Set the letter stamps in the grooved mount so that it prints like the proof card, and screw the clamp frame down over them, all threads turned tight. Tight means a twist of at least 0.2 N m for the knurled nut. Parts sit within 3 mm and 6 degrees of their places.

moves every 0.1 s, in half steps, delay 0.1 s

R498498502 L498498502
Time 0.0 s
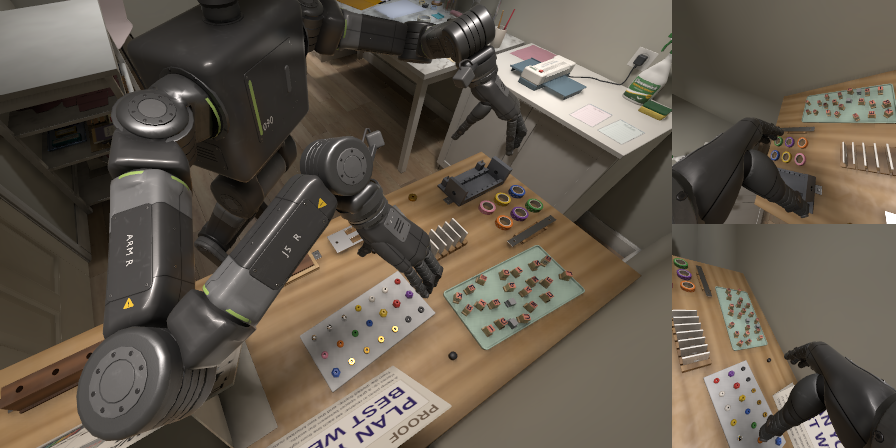C554 R526613313500600500591500459096t515488623i521606624m504606625r487607622l472604602e453587266 L583608387500600500409500541096t515512623i521394624m504394625r487393622l472396602e555591470

Lm500502500
Li498500500m500519499r500511501l500502501
Li496500500m500544485r500542494l502524507
Li495500500m501556462r502564467l506554496
Li496500500m502543456r503553448l507562468
Lm502520467r502525452l504540454
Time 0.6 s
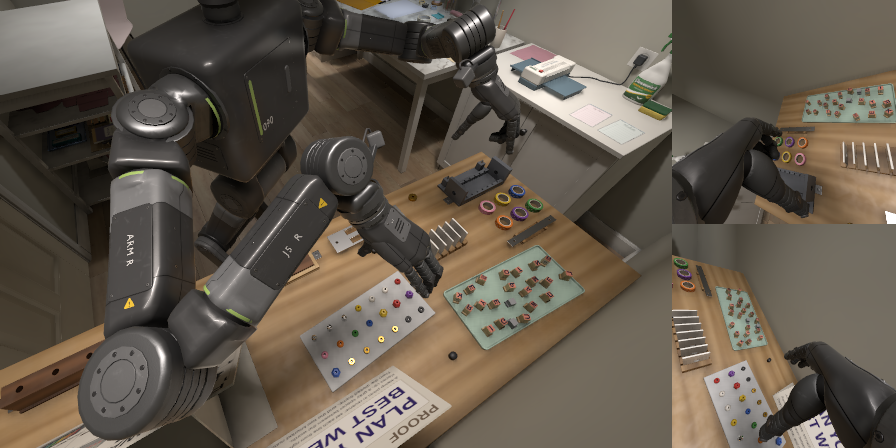C554 R526613313500600500591500459096t515488623i521606624m504606625r487607622l472604602e453587266 L583608387500600500409500541077t515512623i517395624m505446601r488448605l476435606e555591470

Lm501505486l502513464
R498498500 L498498500m501501493
Li500503501m500500495r500500497l501500494
R496490501 Lt500494501i500511501
R494476501 Lt500489501i500516501
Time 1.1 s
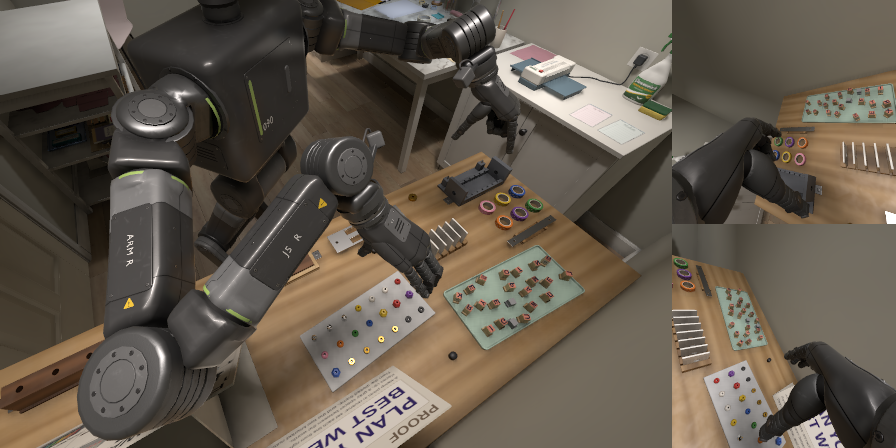C554 R526613313500600500591500459096t515488623i521606624m504606625r487607622l472604602e453587266 L583608387500600500409500541072t515512623i515395624m506457576r490460567l479461563e555591470

R487454498 Lt500488501i500514500
R477432496 Lt500487500i500512500
R453414488 Lt500487500i500513500
R427404479 Lt500487500i500513500
R404412462 Lt500487500i500512500
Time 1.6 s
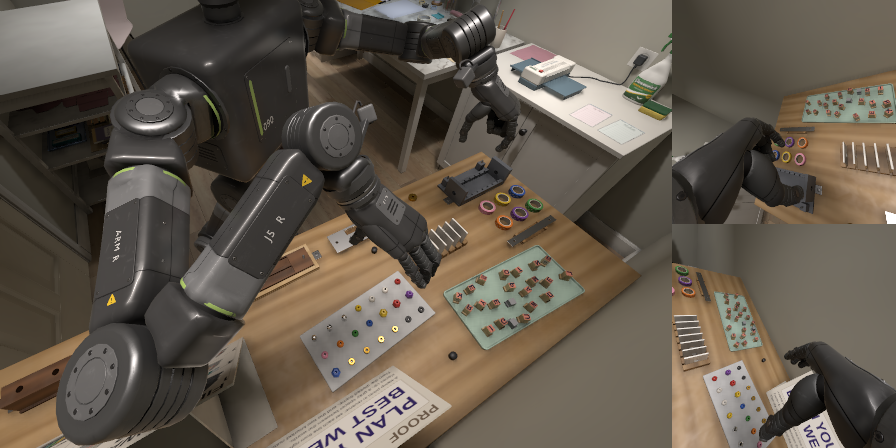C554 R522602312500600500591500459096t515488623i521606624m504606625r487607622l472604602e452582265 L583608387500600500409500541044t515495624i515417625m506457574r490460566l479461560e555591470

R391430446 Lt500489500i500512500
R391456426 Lt500490500i500511500
R398478407 Lt500491500i500504500
R414492392 Lt500491500i500504500
R432496382 Lt500498499i500504499l500499499
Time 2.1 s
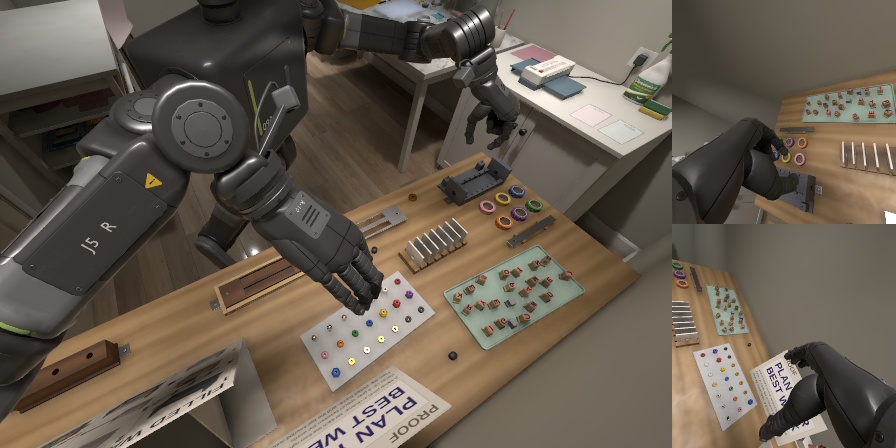C554 R496588295500600500591500460096t515488623i521606624m504606625r487607622l472604602e418572264 L582608387500600500409500541017t515477624i516433625m506457574r490460566l479461560e555591470

R452496389e379458560 Lt501488497i502516496m500500498r500500498l500500498
R471498406 Lt500497500i500501500m500500501r500500501l500500499
R487498437 Lt500493499i500505499m500500499r501500500
Lt501484495i502512495m500500498r500499498l501499498
Lt500501501i499497501m500500501r500500501l501500501
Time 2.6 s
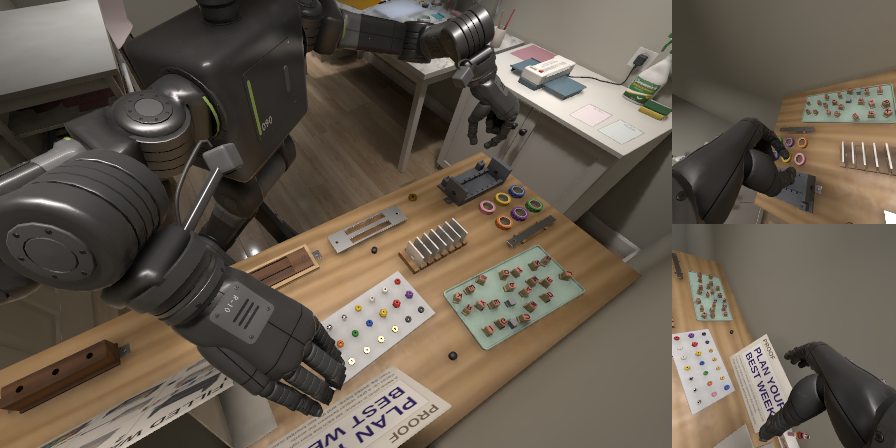C554 R487587273500600500591500460096t515488623i521606624m504606625r487607622l472604602e390563275 L582608387500600500409500541005t515468623i516441624m506457573r490460566l478461559e555591470

Lt499505502i498491502r500500501
Lt499510503m500500502
R500498502
hold
L500498502
L501498504
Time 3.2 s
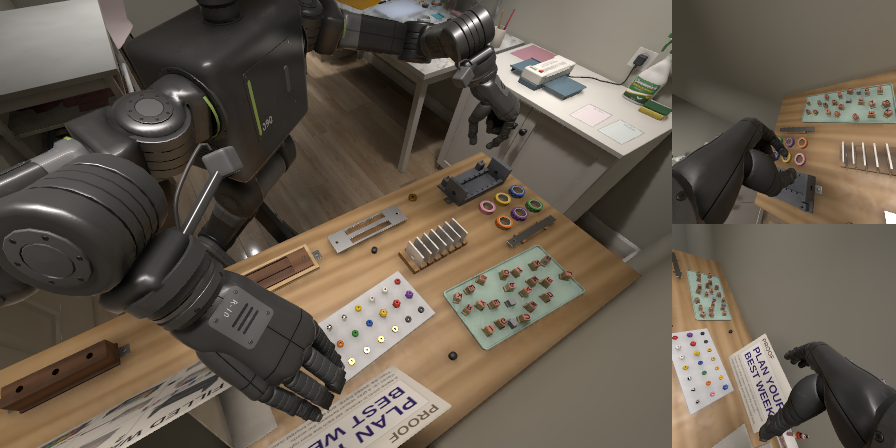C554 R487587273500600500591500460096t515488623i521606624m504606625r487607622l472604602e390563276 L582608387500600500409500541010t515471624i515436625m506457574r490460566l479461560e556591470

hold
hold
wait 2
B499501496
B498503488
B497505479
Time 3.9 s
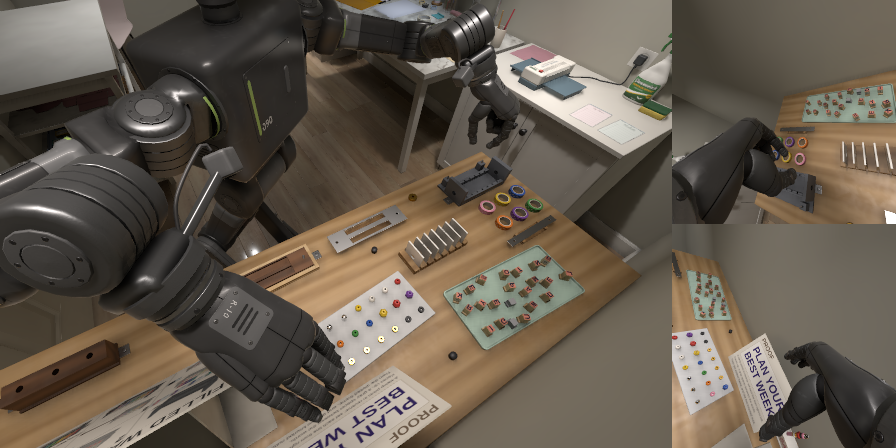C554 R487587273500600500591500459096t515488623i521606624m504606625r487607622l472604602e390563276 L582608387500600500409500541010t515471624i515436625m506457574r490460566l479461560e556591470

B496506471
B495508463
B493510455
B492511449
B491513442
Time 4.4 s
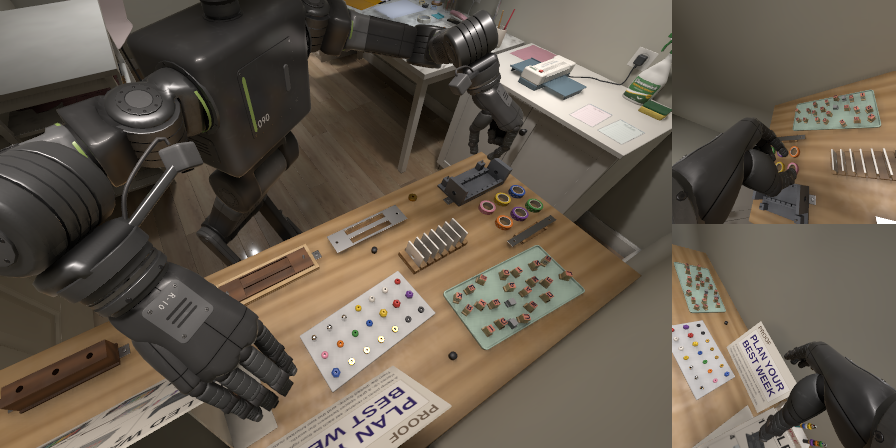C554 R472587274500600500586500449096t515488623i521606624m504606625r487607622l472604602e376563288 L580608377500600500414500551010t515471624i515436625m506457574r490460566l479461560e562591462

B491514436
B490516429
B490517425
B489518421
B489519418
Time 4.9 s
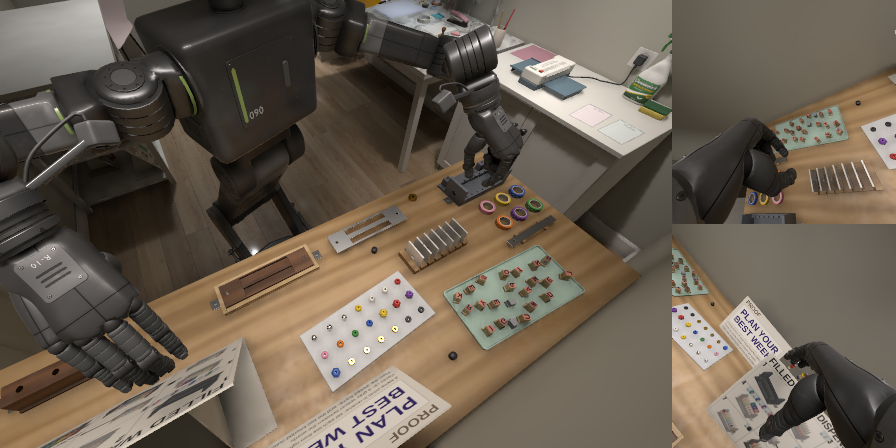C554 R442587282500600500572500431096t515488623i521606624m504606625r487607622l472604602e352563318 L571608357500600500428500569010t515471624i515436625m506457574r490460566l479461560e574591444

B488520414
B488520414
B488520412
B488520411
B488520411
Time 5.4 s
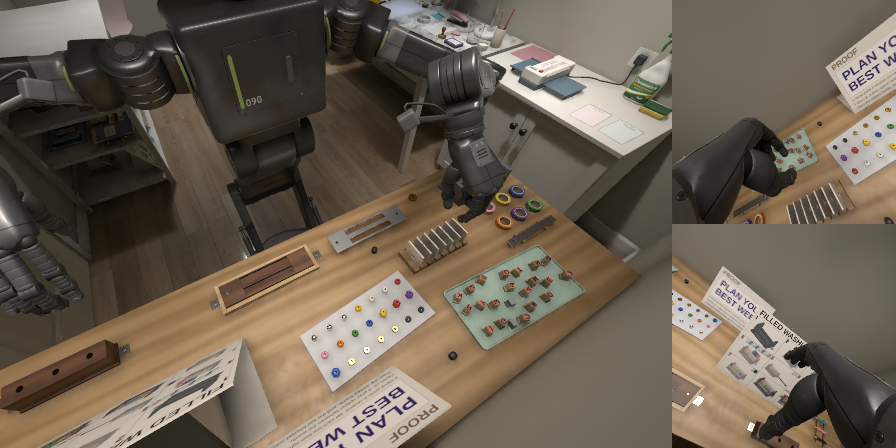C554 R408587303500600500548500412096t515488623i521606624m504606625r487607622l472604602e333563364 L554608336500600500452500588010t515471624i515436625m506457574r490460566l479461560e582591418

B488519414
B488519417
B489518419
B489517422
B490516427
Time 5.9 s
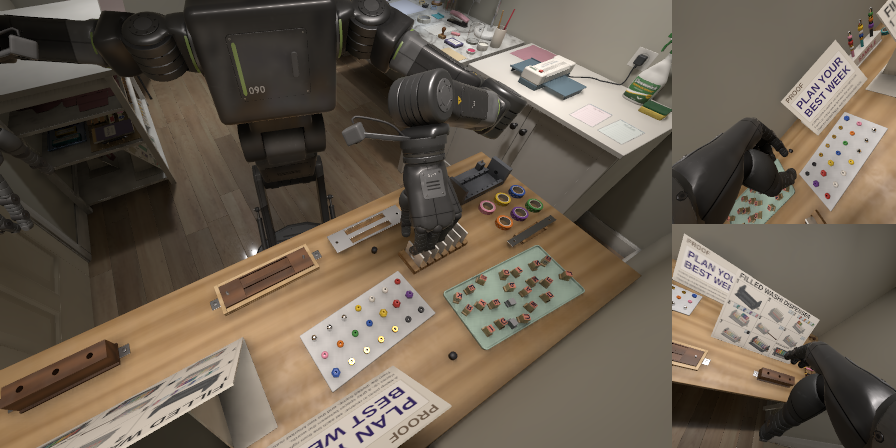C554 R381587333500600500519500402096t515488623i521606624m504606625r487607622l472604602e328563414 L530608321500600500481500598010t515471624i515436625m506457574r490460566l479461560e582591390

B491515433
B491514438
B492512445
B493511452
B494510458
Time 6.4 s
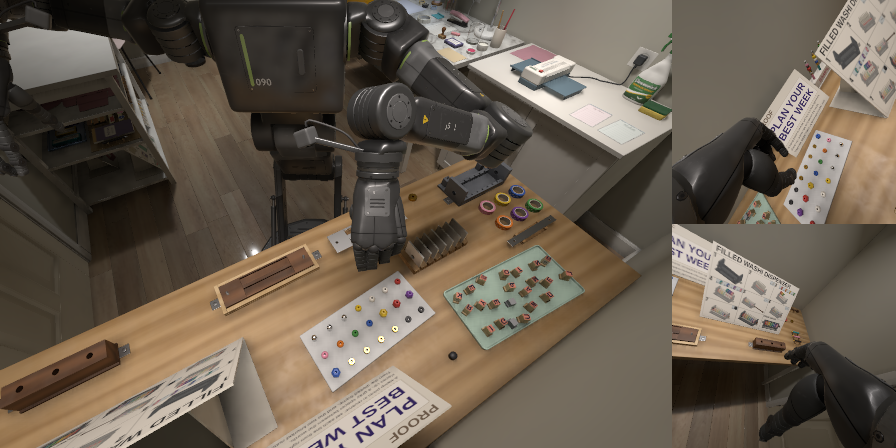C554 R369587358500600500498500400096t515488623i521606624m504606625r487607622l472604602e335563451 L511608314500600500502500600010t515471624i515436625m506457574r490460566l479461560e576591369

B495507467
B496505474
B498504483
B499502492
hold
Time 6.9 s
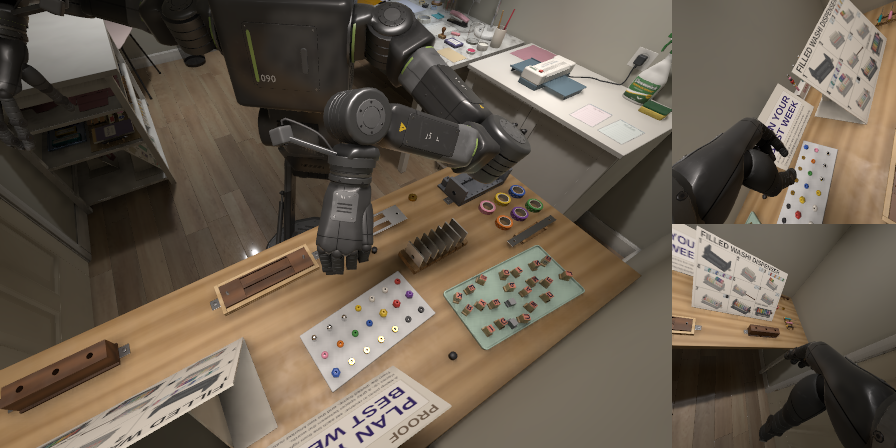C554 R364587375500600500485500401096t515488623i521606624m504606625r487607622l472604602e341563469 L499608313500600500515500599010t515471624i515436625m506457574r490460566l479461560e572591360

hold
hold
hold
hold
R504500499 L502500500
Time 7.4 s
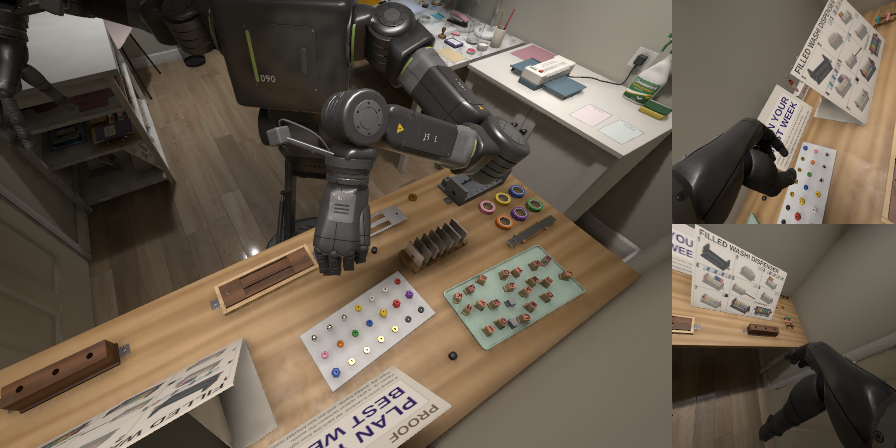C554 R363587375500600500484500401096t515488623i521606624m504606625r487607622l472604602e341563469 L499608312500600500516500599010t515471624i515436625m506457574r490460566l479461560e572591360

R502508500e503500504 L502510500e494522499
R502524500e505508507 L502526500e487550498
R502542502e508518511 L502544500e486574499
R502556500e508524511 L502558502e486580500
R502558500e510522512 L502560500e488578502
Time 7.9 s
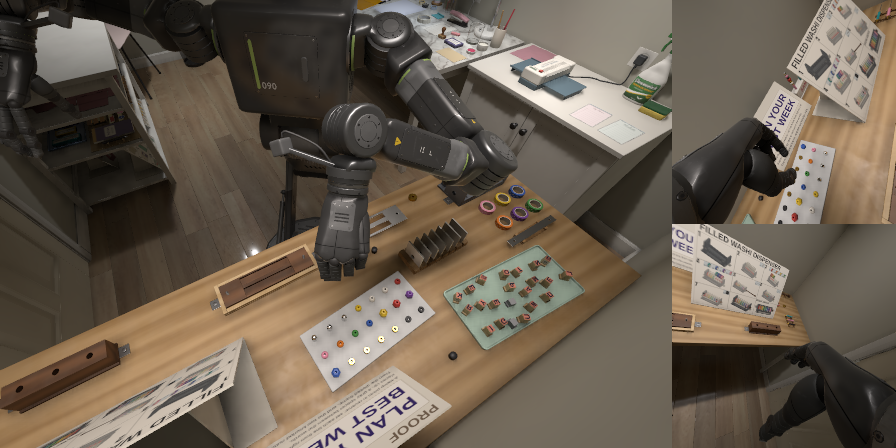C554 R364593375500600500485500401096t515488623i521606624m504606625r487607622l472604602e342564470 L499614312500600500516500599010t515471624i515436625m506457574r490460566l479461560e570599360

R502552500e508522509 L502554500e490568500
R502542500e507526505 L502544498e491558496
R502540498500500500500e507528503 L502542500e491556494
R502542498e509528503 L502544500e491560494
R502544500e509528504 L502546500e488564492
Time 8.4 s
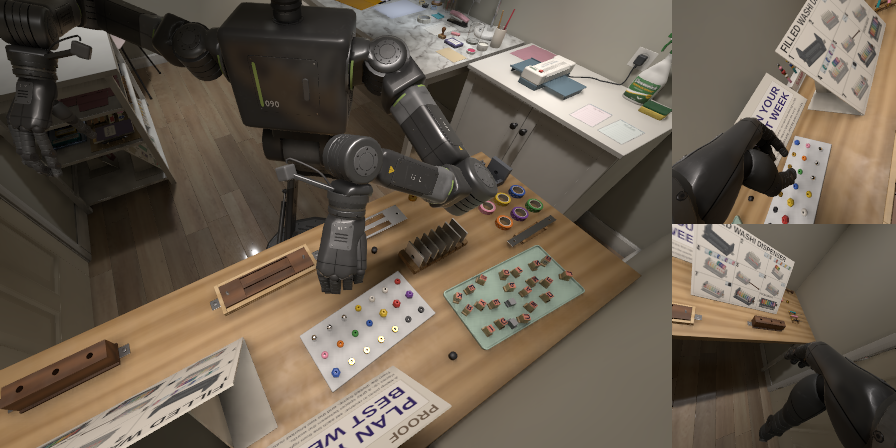C554 R364606375500600500485500401096t515488623i521606624m504606625r487607622l472604602e344570472 L499626312500600500516500599010t515471624i515436625m506457574r490460566l479461560e568615359

R502540500e511528506 L502542500e486564490
R502534502e511528506 L502534500e483562487
R502518502e511516506 L502518500e484546489
Re507504505 L502504500e487524494
hold
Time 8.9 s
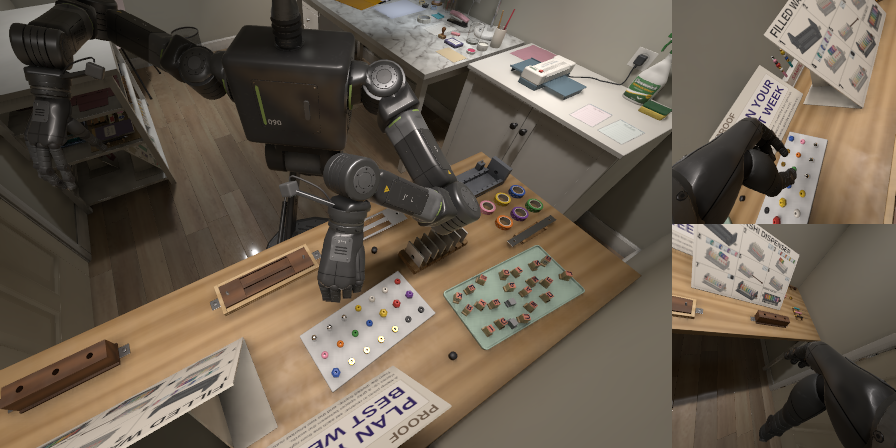C554 R364614375500600500485500401096t515488623i521606624m504606625r487607622l472604602e347577474 L499634312500600500516500599010t515471624i515436625m506457574r490460566l479461560e565630357

hold
hold
hold
L514500501500508498500e523488506
L529500505499518496500e550476517
L555498511497532492500e575474535
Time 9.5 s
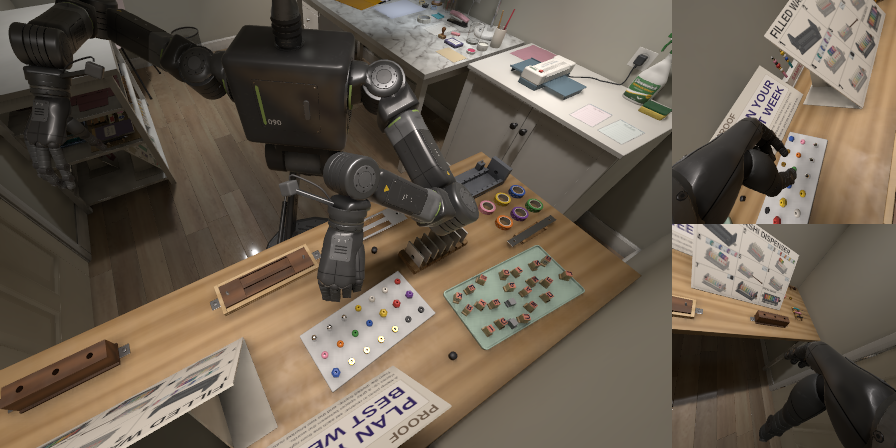C554 R363614375500600500485500401096t515488623i521606624m504606625r487607622l472604602e347576474 L499634313501600500517500599010t515471624i515436625m506457574r490460566l479461560e565630357

L576500515496544491500e589480557
L603502520494556489500e610478584
L620500523492564487500
L631502525490566488500
L633500527490564490500
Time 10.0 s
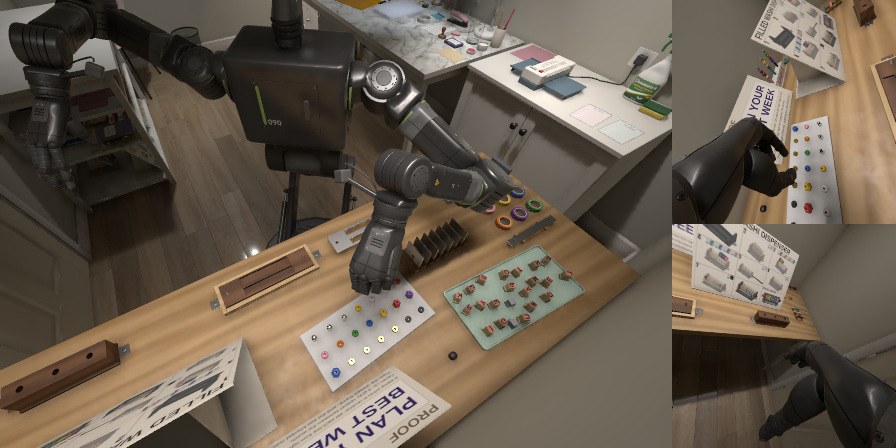C554 R364614375500600500485500401096t515488623i521606624m504606625r487607622l472604602e347576474 L515634316507600495547501588010t515471624i515436625m506457574r490460566l479461560e588624372

L631500525490556492500
L629500526491552494500
L618500522491546494500e551332625
L613498518491540496500e522332602
L615496518491534497500e505380582
